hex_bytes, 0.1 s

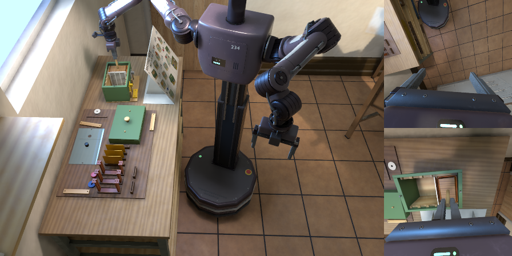R -458 1196 1526, 0 100 0, -4 0 100, 11. L 257 861 613, 0 100 0, 93 0 -37, 110. Base. Camera 2266, 0 77 63, 100 1 0

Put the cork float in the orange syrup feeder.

7FB7FD8A0800800800EDB800800800800800800000800800800
